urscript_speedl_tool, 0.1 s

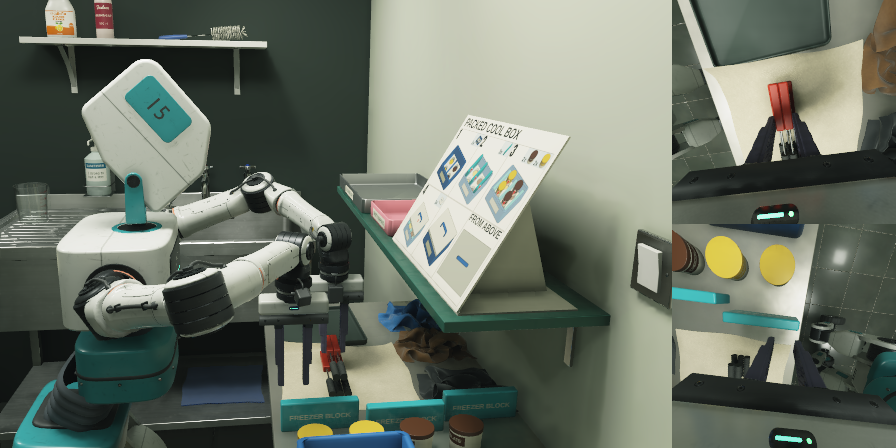R -74 581 1121, 0 100 0, -99 0 -12, 36. L 2 616 1341, 0 100 0, 99 0 12, 31. Base. Camera 673, 0 24 97, 100 -1 0

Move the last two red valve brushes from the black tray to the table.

speedl(in_tool([0.000, 0.000, 0.000, 0.00, 0.00, 0.00]), a=5) # right
rq_move(183) # right
speedl(in_tool([-0.008, 0.005, 0.043, 0.00, 0.00, 0.00]), a=5) # left
rq_move(211) # left
set_base([0.000, 0.000, 0.00])
